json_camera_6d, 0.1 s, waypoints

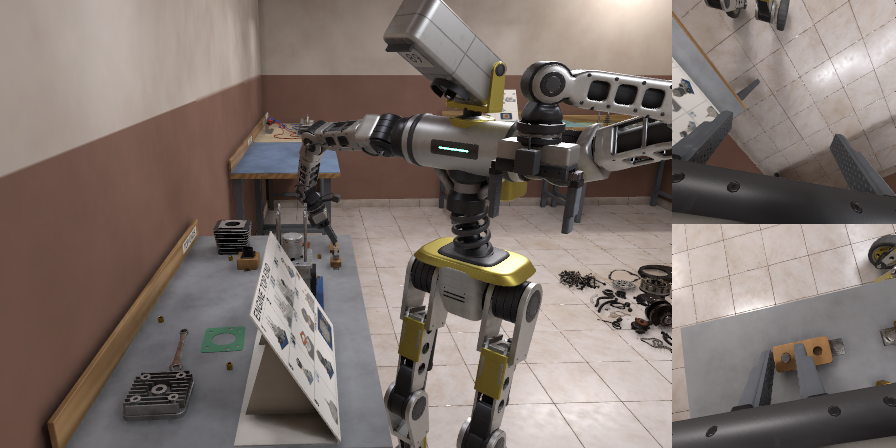R -9 51 1855, 47 83 29, 4 31 -95, 24. L 311 -11 823, 0 95 32, 73 21 -64, 110. Base. Camera 1431, 0 -95 -32
{"right": {"position": [-0.009, 0.051, 1.855], "rotation": [0.882, -0.458, -0.111, 0.042, 0.311, -0.950], "gripper": 0.024}, "left": {"position": [0.311, -0.011, 0.823], "rotation": [0.679, -0.230, 0.697, 0.734, 0.215, -0.645], "gripper": 0.110}, "base": [0.000, 0.000, 0.000]}

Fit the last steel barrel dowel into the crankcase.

{"right": {"position": [-0.009, 0.056, 1.856], "rotation": [0.884, -0.453, -0.119, 0.032, 0.312, -0.949], "gripper": 0.024}, "left": {"position": [0.310, -0.011, 0.823], "rotation": [0.679, -0.230, 0.698, 0.734, 0.217, -0.643], "gripper": 0.110}, "base": [0.000, 0.000, 0.000]}
